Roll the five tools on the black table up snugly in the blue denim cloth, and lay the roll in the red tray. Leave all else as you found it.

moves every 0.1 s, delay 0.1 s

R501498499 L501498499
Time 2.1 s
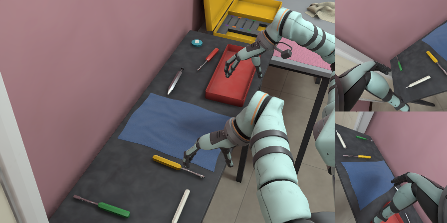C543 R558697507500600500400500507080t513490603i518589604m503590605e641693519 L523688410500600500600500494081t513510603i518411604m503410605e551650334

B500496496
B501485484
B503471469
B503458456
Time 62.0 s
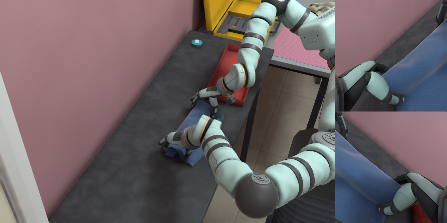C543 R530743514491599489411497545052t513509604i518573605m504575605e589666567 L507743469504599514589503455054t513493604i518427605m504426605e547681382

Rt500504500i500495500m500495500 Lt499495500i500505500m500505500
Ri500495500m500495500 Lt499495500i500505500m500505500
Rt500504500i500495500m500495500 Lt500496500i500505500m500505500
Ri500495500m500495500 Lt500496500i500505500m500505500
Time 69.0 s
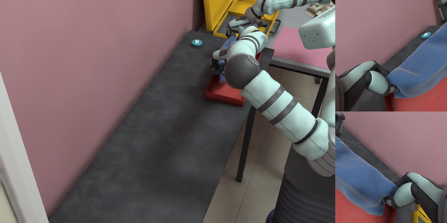C543 R562725596492599488406496534001t513527605i518540605m503540605e662678606 L545725550502599514594504465000t512470605i519456606m504461604e547663465

hold
hold
hold
R500498497 L500498498
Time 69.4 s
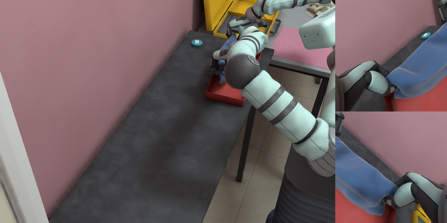C543 R563725596492599488406496535001t513527605i518540605m503540605e662678606 L546724550501599514594504465000t512470605i519456606m504461604e547663465

R499498497 L500498497500499500500
L500498497
hold
hold
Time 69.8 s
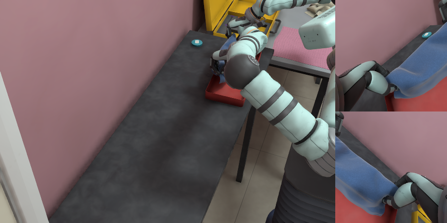C543 R562725596492599488406496535001t513527605i518540605m503540605e661678606 L545724550501599514594504466000t512470605i519456606m504461604e547663465

hold
R501497498
hold
R501501498 L501501498
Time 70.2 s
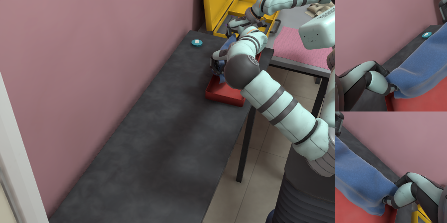C543 R562724596492599488406496535001t513527605i518540605m503540605e661678606 L545724550501599514594504466000t512470605i519456606m504461604e547663465

R502509498 L502509498
R504516497 L504517498
R506517496 L506518497
R508515496 L508515496
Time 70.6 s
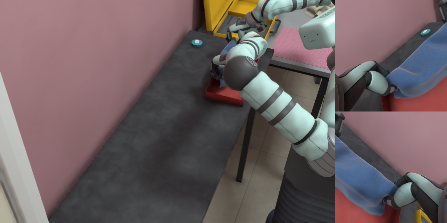C543 R563730595492599488406496535001t513527605i518540605m503540605e662679606 L546730549501599514594504466000t512470605i519456606m504461604e547665466

R510510495 L510510495
R512507494 L512507494
R512504494 L512505494
R512503494 L512504494
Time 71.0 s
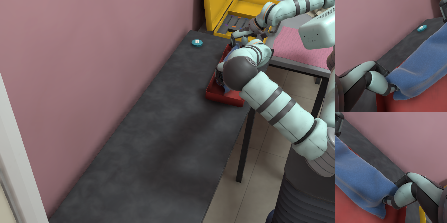C543 R568735594491599488406496535001t513527605i518540605m503540605e665680606 L550735548501599514594504466000t512470605i519456606m504461604e547666467

R512503494 L513503494
R512503494 L512503494
R513503494 L512503494
R512503494 L512504495
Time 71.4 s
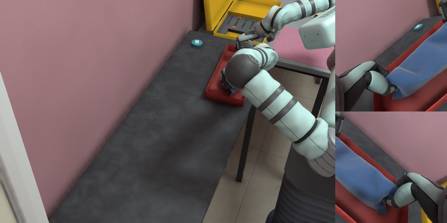C543 R573738592491599488406496535001t513527605i518540605m503540605e670681605 L556738546501599514594504466000t512470605i519456606m504461604e548665469

R509505495 L510505496
R506506496 L506506497
hold
hold
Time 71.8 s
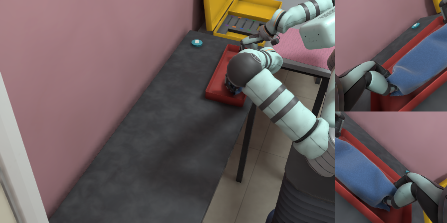C543 R576740590491599488406496535001t513527605i518540605m503540605e673682604 L559740544501599514594504466000t512470605i519456606m504461604e550665470

R500500499
hold
L501500499
hold
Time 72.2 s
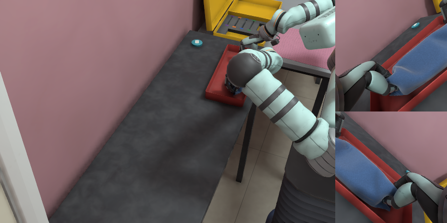C543 R576740590492599488406496535001t513527605i518540605m503540605e673682604 L559740544501599514594504466000t512470605i519456606m504461604e550665470

hold
R500498499t504534483i497480488m502490494 L500499499t505468483i496525487m501507495
R500497499t502521492i499494497m501501498 L500498499t503482492i498510495m500497499
R500497499t500500499i500512501m500511500 Lt501503498i499492499m500486501
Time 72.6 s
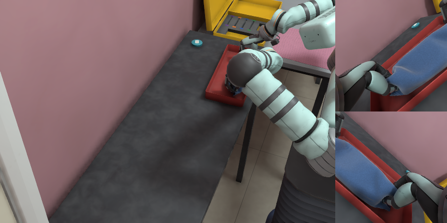C543 R576740591492599488406496535001t513527605i518541605m503540605e673682604 L559740544501599514594504466000t512470605i519455606m503461604e550665470

R500496499t499489500i500519501m501519501 L501497499t501514500i499483500m500481502
R501490500t499486500i500521499m501516500 L500490498t501517500i500482499m501483501
R502482501i500517498m501513500 L499483496t501515501i500484499m501487501
R502478502t500496500i500507499m500506500 L499480495t500506500i500494499m501494500
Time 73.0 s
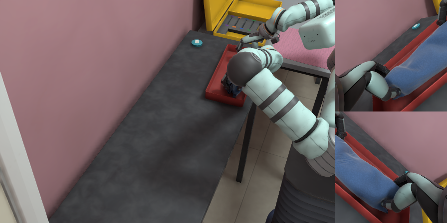C543 R576738591492599488406496535029t512518604i518561605m504559605e674682604 L559738544501599514594504466029t513482604i518438606m503442605e550664469

R502479502i500500501 L499478495t500501500i500501500m500497500
R501478503 L499477495t500498500
R502475504i500498500 L498476494
R504468508 L496468490
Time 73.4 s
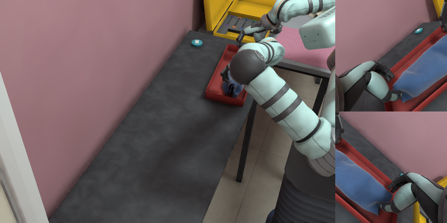C543 R577728593492599488406496535035t512516604i518564606m503563605e676682603 L558728542501599514594504466035t513485604i518437605m504437605e550659465

R505461512e502503500 L495461486
R505463512 L496463485
R505470510 L496470487
R503483506 L497483492
